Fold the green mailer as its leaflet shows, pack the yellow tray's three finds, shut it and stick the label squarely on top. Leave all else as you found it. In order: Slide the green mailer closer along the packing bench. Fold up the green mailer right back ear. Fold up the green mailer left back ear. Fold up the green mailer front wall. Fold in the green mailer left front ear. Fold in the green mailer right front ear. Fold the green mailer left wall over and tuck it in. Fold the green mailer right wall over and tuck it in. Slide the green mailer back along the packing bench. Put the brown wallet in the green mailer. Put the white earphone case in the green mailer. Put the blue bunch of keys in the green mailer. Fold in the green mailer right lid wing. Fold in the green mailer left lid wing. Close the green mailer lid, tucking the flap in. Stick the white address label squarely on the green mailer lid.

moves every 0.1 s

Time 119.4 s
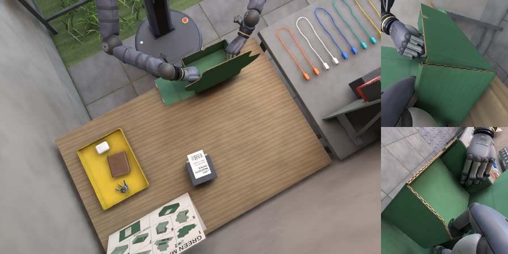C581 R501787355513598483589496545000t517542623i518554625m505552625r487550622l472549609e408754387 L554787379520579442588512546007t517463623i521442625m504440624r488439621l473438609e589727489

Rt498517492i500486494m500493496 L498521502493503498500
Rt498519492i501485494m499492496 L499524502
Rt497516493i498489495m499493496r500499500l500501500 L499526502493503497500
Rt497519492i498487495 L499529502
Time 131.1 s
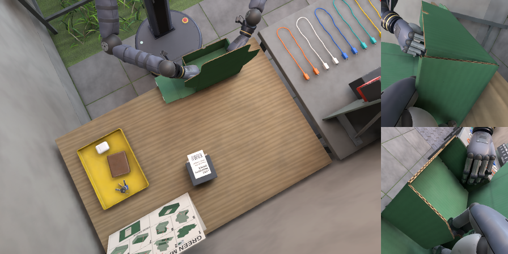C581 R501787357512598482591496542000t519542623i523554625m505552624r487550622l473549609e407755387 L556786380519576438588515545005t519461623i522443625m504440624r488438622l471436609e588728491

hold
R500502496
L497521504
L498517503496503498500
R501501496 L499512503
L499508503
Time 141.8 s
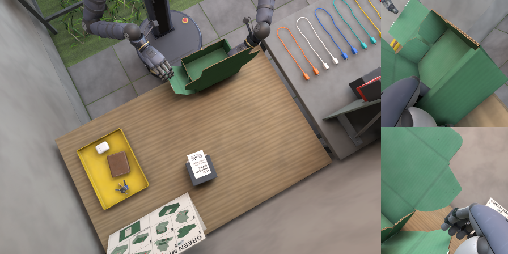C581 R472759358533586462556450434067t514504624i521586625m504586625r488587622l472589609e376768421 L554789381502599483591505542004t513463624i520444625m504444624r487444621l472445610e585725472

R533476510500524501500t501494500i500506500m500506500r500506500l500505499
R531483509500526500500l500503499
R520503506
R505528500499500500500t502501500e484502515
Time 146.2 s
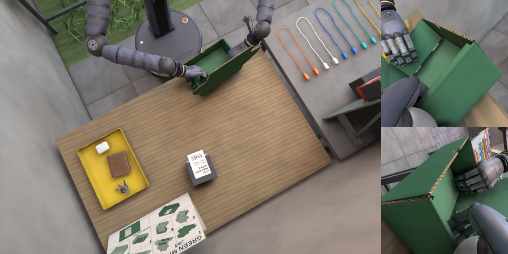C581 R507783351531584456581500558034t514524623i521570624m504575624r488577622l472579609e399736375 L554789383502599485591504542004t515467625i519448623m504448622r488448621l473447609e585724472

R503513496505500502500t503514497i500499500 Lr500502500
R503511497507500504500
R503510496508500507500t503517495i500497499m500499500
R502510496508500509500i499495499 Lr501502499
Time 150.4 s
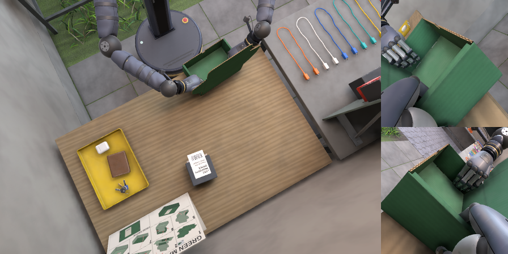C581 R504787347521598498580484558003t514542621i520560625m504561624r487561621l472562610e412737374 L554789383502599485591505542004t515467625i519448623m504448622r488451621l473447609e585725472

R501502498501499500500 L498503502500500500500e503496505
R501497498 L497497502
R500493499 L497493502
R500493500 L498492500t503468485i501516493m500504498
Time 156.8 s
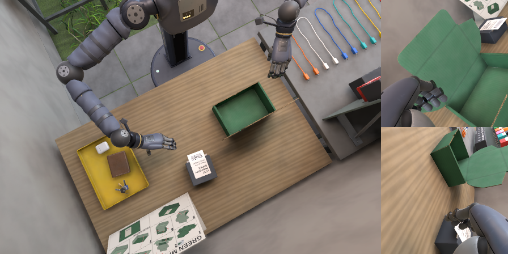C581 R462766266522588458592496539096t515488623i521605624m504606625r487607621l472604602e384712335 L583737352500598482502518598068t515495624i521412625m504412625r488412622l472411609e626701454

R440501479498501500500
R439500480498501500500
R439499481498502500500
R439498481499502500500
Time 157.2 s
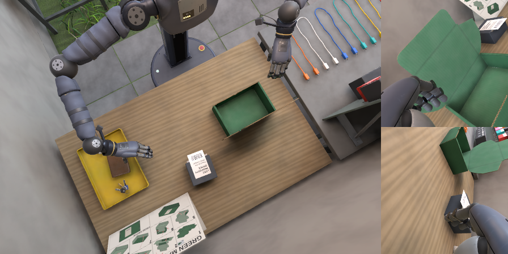C581 R436766258521587455593497537096t515488623i521605624m504606625r487607621l472604602e380708340 L583737352500598482502518598068t515495624i521412625m504412625r488412622l472411609e626701453

R440499481499503500500
R440501480500504501500
R445504482500504502500
R466503489500503501500
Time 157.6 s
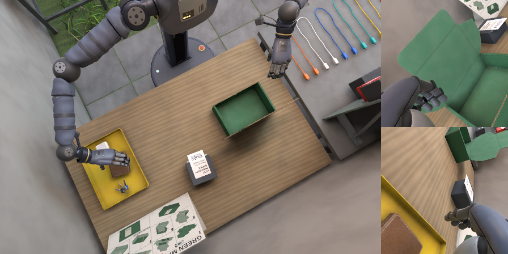C581 R411767250519586453594497533096t515488623i521605624m504606625r487607621l472604602e382710338 L583737352500598482503518598068t515495624i521412625m504412625r488412622l472411609e626701453

R488501496
hold
hold
hold
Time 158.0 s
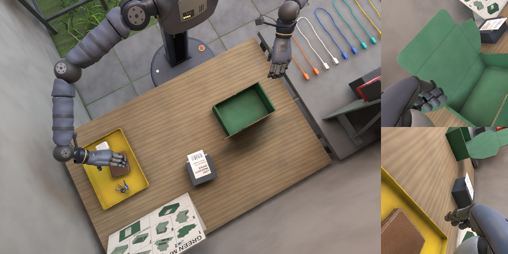C581 R411767250518586453595497532096t515488623i521605624m504606625r487607621l472604602e382711337 L583737352500598482502518598068t515495624i521412625m504412625r488412622l472411609e626701453

L500500500
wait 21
R500500500
hold
hold
hold
hold
hold
hold
hold
hold
hold
hold
hold
hold
R500503500
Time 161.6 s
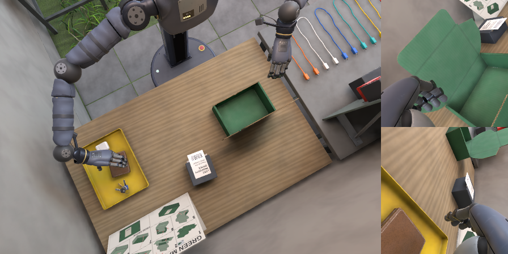C581 R411767249518587453595497532096t515488623i521605624m504606625r487607621l472604602e382711337 L583737352500598482503518598068t515495624i521412625m504412625r488412622l472411609e626701454

R501518501500502500500
R501534501500503500500e503506499
R501542501500503500500
R501540500
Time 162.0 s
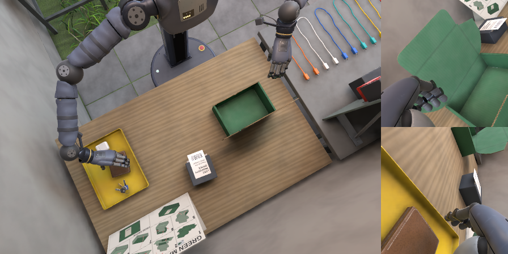C581 R411778250517586453596497529096t515488623i521605624m504606625r487607621l472604602e384714336 L583737352500598482503518598068t515495624i521412625m504412625r488412622l472411609e626700454

R501532501
R500519500
R500508500
hold
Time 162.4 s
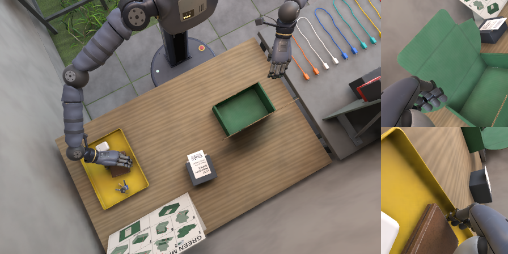C581 R411788250517587453596497529096t515488623i521605624m504606625r487607621l472604602e386719335 L583737352500598482503518598068t515495624i521412625m504412625r488412622l472411609e626700454

hold
Rt500510502i500496501m500496500r500495500l500497502
Rt500511502i500495501m500495500r500494500
Rt500509501i500493501m500495500r500494500
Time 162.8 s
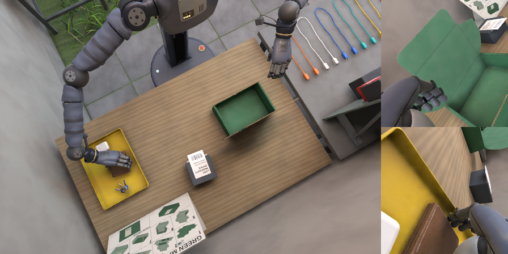C581 R411788250516587453596497529091t515495624i521602625m504602625r487602621l472602604e386719335 L583737352500598482503518598068t515495624i521412625m504412625r488412622l472411609e626700454

Rt500501500i500499500m500495500r500494500l500497502
Rt500499500m500495500r500494500l500496502
Rt500507501i499497501m500499500l500495502
Rt500517502i499492502m500499501
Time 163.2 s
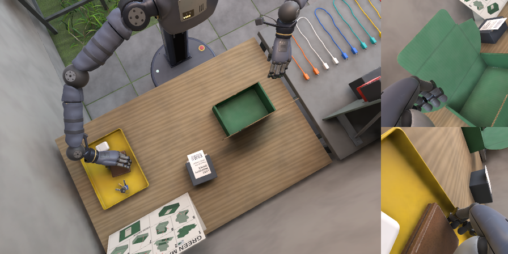C581 R411788250516587453596497529090t515496624i521600625m504600625r488595621l472596606e386719335 L583737352500598482503518598068t515495624i521412625m504412625r488412622l472411609e626700454

Rt500525502i499488502m500496501
Rt501525501i500486502m500493500
Rt501522501
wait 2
R499495501
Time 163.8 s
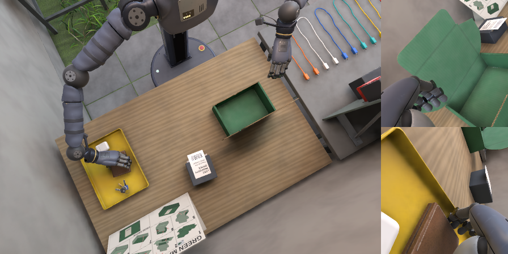C581 R411788250516587453596498529085t515499625i521599625m504600625r488595621l472596606e386719335 L583737352500598482503518598068t515495624i521412625m504412625r488412622l472411609e626700454

R499489501500500501500
R499477501
R500466501
R500455500
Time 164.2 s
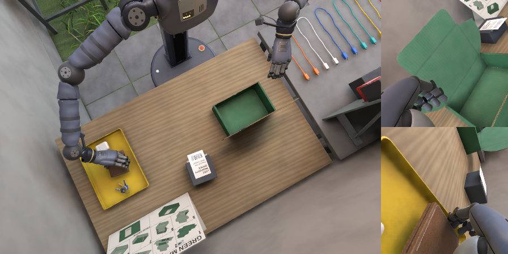C581 R411780250515587453596499528085t515499625i521599625m504600625r488595621l472596606e383714337 L583737352500598482503518598068t515495624i521412625m504412625r488412622l472411609e626700454

R504451501
R524462509501499501500
R546476517502498502500
R557487524502497501500
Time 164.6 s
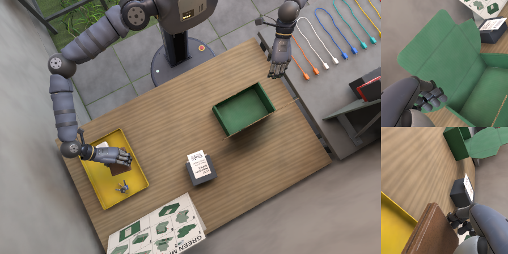C581 R420764254515588454595500530085t515499625i521599625m504600625r488595621l472596606e379706341 L583737352500598482503518598068t515495624i521412625m504412625r488412622l472411609e626700454

R557491528502497501500
R556494530
R556494530501498500500
R557495531501497500500
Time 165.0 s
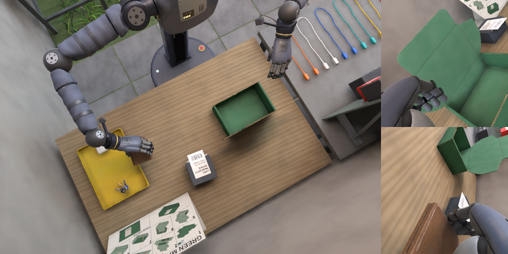C581 R444761266514589456595501533085t515499625i521599625m504600625r488595621l472596606e377702343 L583737352500598482503518598068t515495624i521412625m504412625r488412622l472411609e626700454

R558495531
R557496531501498499500
R557497530501498499500e510513487
R557497530500498500500
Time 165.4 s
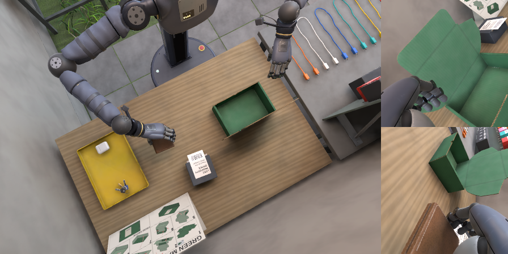C581 R469759279516589458593500536085t515499625i521599625m504600625r488595621l472596606e380707339 L583737352500598482503518598068t515495624i521412625m504412625r488412622l472411609e626701453

R557497530500498500500
R557498530501498499500
R557498529501498499500
R557499529500498500500
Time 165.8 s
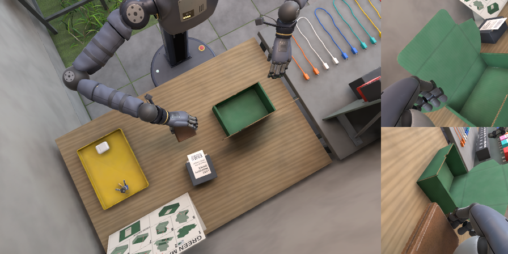C581 R490759290517589458592500538085t515499625i521599625m504600625r488595621l472596606e391716330 L583737352500598482503518598068t515495624i521412625m504412625r488412622l472411609e626701453

R557499529500498500500e540521474
R558499528500498499500
R558499528500498499500
R558500528500498499500
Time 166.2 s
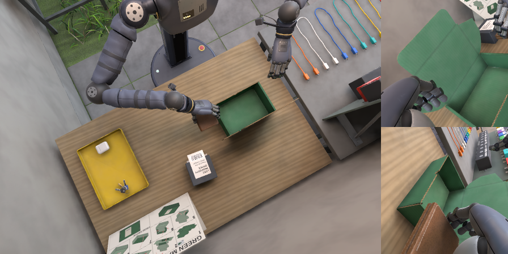C581 R518758304519589459591500541085t515499625i521599625m504600625r488595621l472596606e410725319 L583737352500598482503518598068t515495624i521412625m504412625r488412622l472411609e626701453

R557500528499498499500
R557500528499497499500
R558500528499497499500
R558500528499498498500
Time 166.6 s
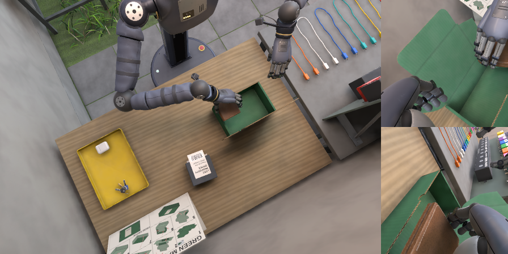C581 R539759314521589459590500544085t515499625i521599625m504600625r488595621l472596606e435733314 L583737352500598482503518598068t515495624i521412625m504412625r488412622l472411609e626701453

R557500529499498498500
R556501530499496498500
R552500529498496498500
R532500519498497498500
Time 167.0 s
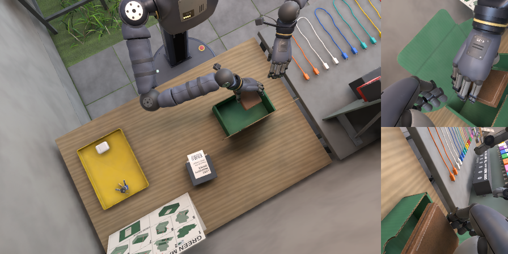C581 R564759327524588458588499548085t515499625i521599625m504600625r488595621l472596606e460736316 L583737352500598482503518598068t515495624i521412625m504412625r488412622l472411609e626701453

hold
hold
hold
hold
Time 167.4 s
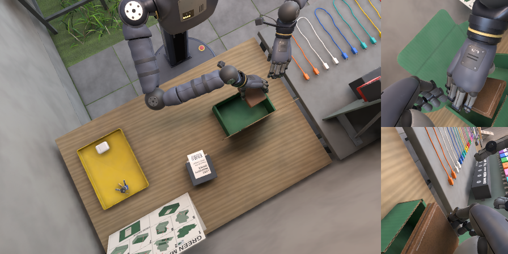C581 R569759330526587457587498549085t515499625i521599625m504600625r488595621l472596606e463736317 L583737352500598482503518598068t515495624i521412625m504412625r488412622l472411609e626701454

hold
R507519488
R512539476
R510548477
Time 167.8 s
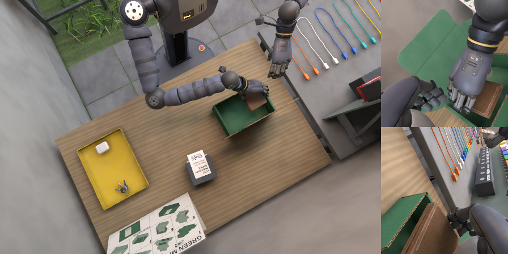C581 R572767325526587457587498549085t515499625i521599625m504600625r488595621l472596606e463738318 L583737352500598482503518598068t515495624i521412625m504412625r488412622l472411609e626701454

R507546485e499513507
R503541494
R501533499
R500522500
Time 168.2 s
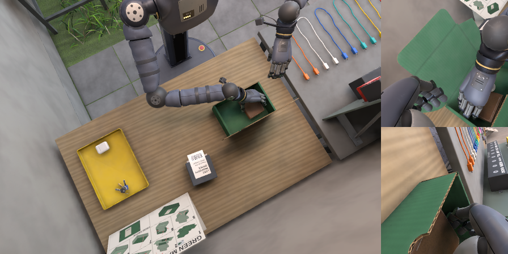C581 R574784321526587457587498549085t515499625i521599625m504600625r488595621l472596606e462744321 L583737352500598482502518598068t515495624i521412625m504412625r488412622l472411609e626701454

R499513500t500515501i500490502m500495501l500499501
R499505500t500505501i500497501m500498501l500500501
Rt500499500i500501500m500501500r500501500l500501500
Rt500498500i500502500m500502499r500503500l500502499
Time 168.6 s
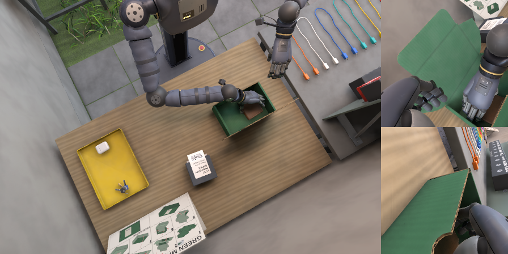C581 R574788321526587457587498549088t515497625i521601625m504601626r488595621l472595607e462745322 L583737352500598482503518598068t515495624i521412625m504412625r488412622l472411609e626701454

R500500500t500498500m500503499r500504500l500504498
R500500500t500498500i500502500m500504500r500504500l500505498
Rt500498500i500502499r500503500
hold
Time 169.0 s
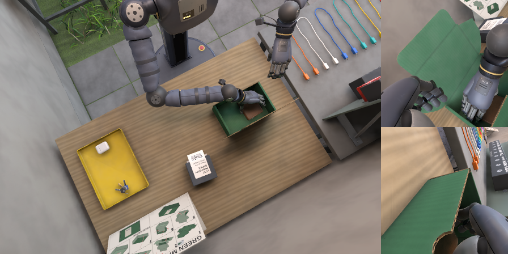C581 R574788321526587457587498549095t515494624i521604625m504605625r487600621l473600605e462745322 L583737352500598482503518598068t515495624i521412625m504412625r488412622l472411609e626701454

hold
hold
Rt500502501i500503499
R500491500i500504499
R500475500t501502501m500502500
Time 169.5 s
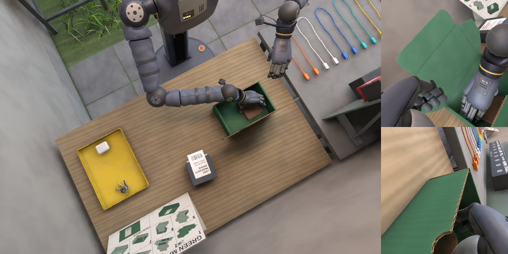C581 R574786321526587457587498549096t515493625i521604625m504605625r487601621l472601604e462745322 L583737352500598482503518598068t515495624i521412625m504412625r488412622l472411609e626701454

R499461502i500501500m500499500
R497454506t500498500i500498501r500502500
R493453513r500504500l500501499
R488453522t500497499i500499500l500505497
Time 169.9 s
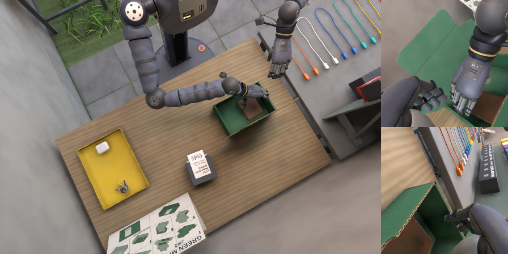C581 R572768324526586457587498550096t515492624i521603625m504604625r487603621l472601604e463739318 L583737352500598482503518598068t515495624i521412625m504412625r488412622l472411609e626701454

R476463515499504500500t500507500i500493500m500492500r500490500l500496502
R460480494498511501500t500511500i500487500m500488500r500487500l500493504
R448494477497515501500i500488500m500488500r500488500
R443500472497516501500t500506500i500495500m500494500l500493503
